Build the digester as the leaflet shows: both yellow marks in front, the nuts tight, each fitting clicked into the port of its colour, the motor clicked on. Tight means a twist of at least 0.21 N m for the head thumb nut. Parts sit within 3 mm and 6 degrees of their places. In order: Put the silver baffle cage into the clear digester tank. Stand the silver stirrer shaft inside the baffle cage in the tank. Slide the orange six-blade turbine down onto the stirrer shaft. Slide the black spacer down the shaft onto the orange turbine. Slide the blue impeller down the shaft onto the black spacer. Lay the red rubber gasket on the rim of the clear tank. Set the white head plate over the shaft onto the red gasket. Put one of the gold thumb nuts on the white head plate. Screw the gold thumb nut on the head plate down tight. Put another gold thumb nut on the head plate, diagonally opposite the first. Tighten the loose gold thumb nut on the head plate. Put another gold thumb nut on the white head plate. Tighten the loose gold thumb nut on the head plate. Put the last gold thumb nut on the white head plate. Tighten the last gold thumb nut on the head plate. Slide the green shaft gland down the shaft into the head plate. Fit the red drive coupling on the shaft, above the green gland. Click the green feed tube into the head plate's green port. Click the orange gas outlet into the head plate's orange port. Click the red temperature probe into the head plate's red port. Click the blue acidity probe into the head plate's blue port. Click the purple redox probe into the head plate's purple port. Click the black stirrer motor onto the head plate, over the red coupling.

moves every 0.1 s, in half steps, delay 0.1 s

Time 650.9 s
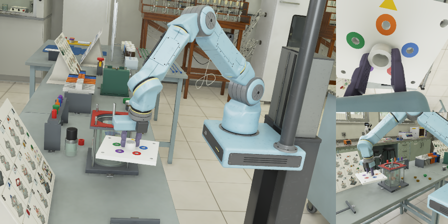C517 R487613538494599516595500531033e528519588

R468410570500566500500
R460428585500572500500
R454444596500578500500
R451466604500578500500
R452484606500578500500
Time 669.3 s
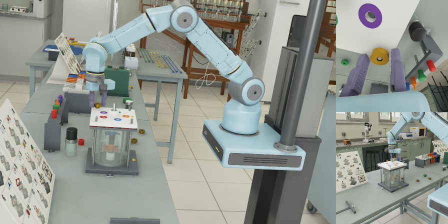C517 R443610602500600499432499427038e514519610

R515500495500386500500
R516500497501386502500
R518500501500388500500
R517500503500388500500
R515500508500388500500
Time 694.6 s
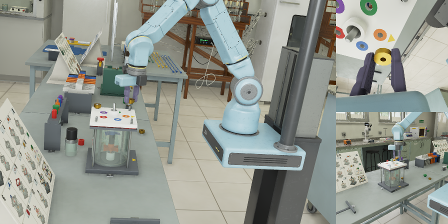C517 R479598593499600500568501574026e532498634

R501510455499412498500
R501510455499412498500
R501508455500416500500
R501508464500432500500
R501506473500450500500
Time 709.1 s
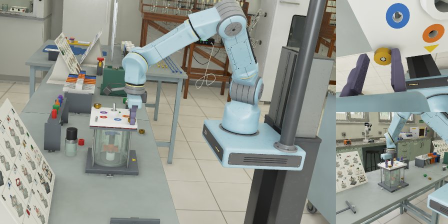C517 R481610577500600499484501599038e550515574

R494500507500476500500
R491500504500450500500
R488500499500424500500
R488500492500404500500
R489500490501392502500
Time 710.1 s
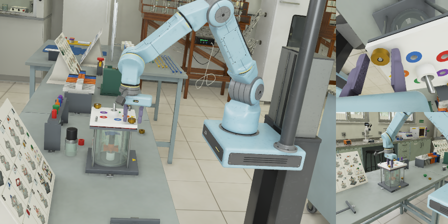C517 R477610573500600499401500488038e540509589

R506500484500386500500
R511500486500388500500
R515500489500388500500
R515500493500388500500
R516498497501388502500
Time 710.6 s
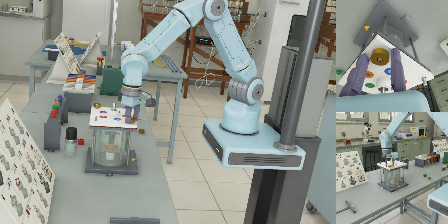C517 R479610570500600499464499407038e536506598

R518500501501388502500
R517500503500388500500
R514500507500388500500
R514500511500386500500
R512500512500386500500
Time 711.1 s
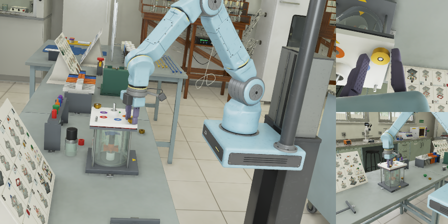C517 R484610570500600499564499423038e533504607

R507500515500388500500
R503500516500390500500
R501500517501386502500
R499502516500386500500
R496500515500388500500
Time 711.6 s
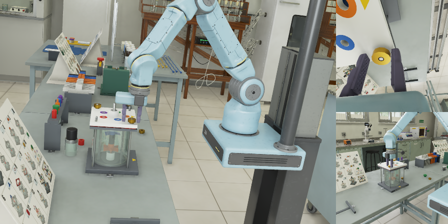C517 R485610574500600499598501521038e528504618

R490500516500390500500
R488500512500392500500
R485502507500394500500
R485500505500394500500
R488500503500410500500
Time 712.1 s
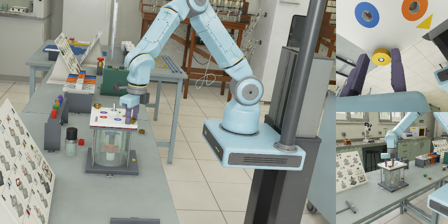C517 R482610577500600499532501595038e522507628

R489500501500428500500
R493500494500454500500
R498502492500478500479
R501502493500492500500
R501500497
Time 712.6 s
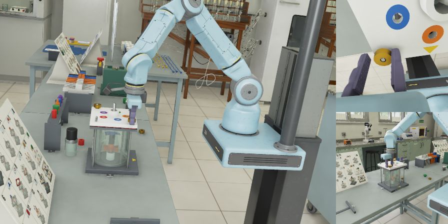C517 R480610577500600499484501599032e518510632

hold
hold
hold
R502500499500504500500
R504500498499524498500
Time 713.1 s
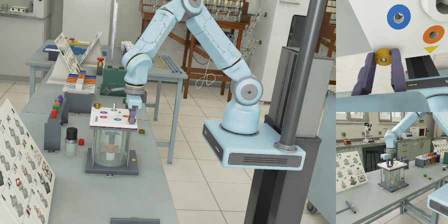C517 R480610577500600499484501599025e518510631

R506500499499550498500
R508500498500578500500
R511500495500600500500
R510500493500606500500
R509500491500608500500
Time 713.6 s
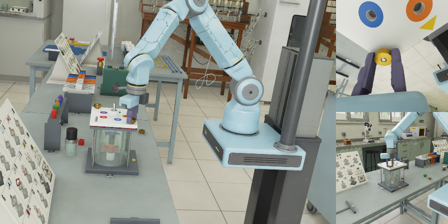C517 R482610577500600499548501588025e521507627

R508500490500610500500
R506500489500610500500
R502500486500610500500
R500500487500614500500
R498500486500614500500
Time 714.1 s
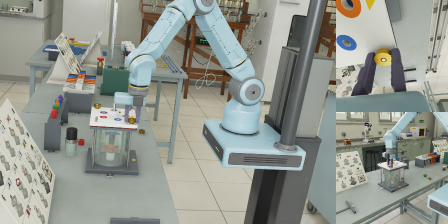C517 R484610574500600499600500502025e527504618

R494500487500616500500
R492500488500616500500
R489500490500616500500
R488500492500614500500
R487500495500614500500
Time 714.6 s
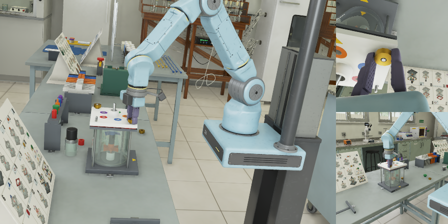C517 R483610571500600499548499412025e532504608

R486500498500616500500
R485500500500616500500
R486500504500614500500
R487500506500614500500
R489500510499614498500
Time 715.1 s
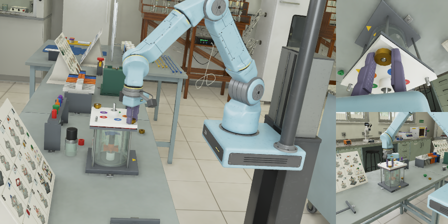C517 R479610571500600499444499417025e536506598

R492500510499616498500
R494500511500616500500
R497500512500614500500
R500500513500614500500
R504500514500614500500
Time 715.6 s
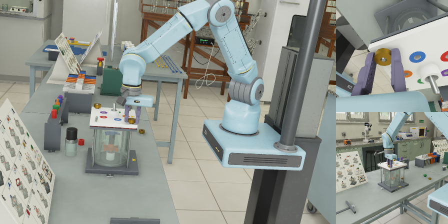C517 R478611574500600499401500512025e540508589

R506500513500614500500
R510500511499616498500
R510500508499612498500
R511500506499614498500
R512500503499600498500
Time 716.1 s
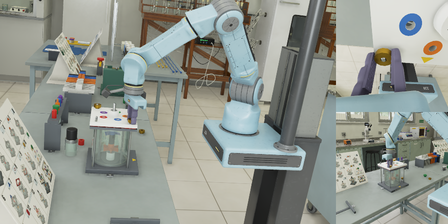C517 R480611576500600499465501594025e547513578

R510500502499580498500
R509500500499564498500e522530461
R506500499500554500500e524544451
R506500499500542500500e522544452
R504500498500530500500e516540459
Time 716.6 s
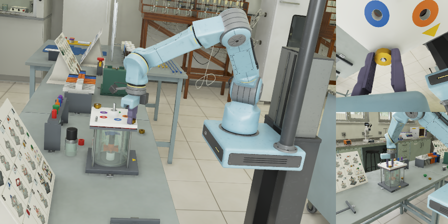C517 R482611577500600499530501595025e553521567

R504500498500518500500
R502500499
hold
hold
R502500499499504498513
hold
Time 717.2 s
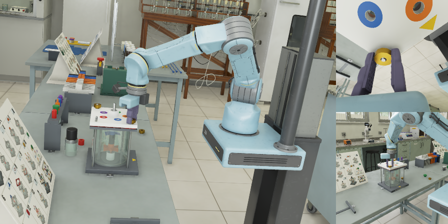C517 R482611577499600499539501592025e556526561

R500500500500502500500
R499500498
R500500500500498500500
R500500504500490500500
R500498509500476500500
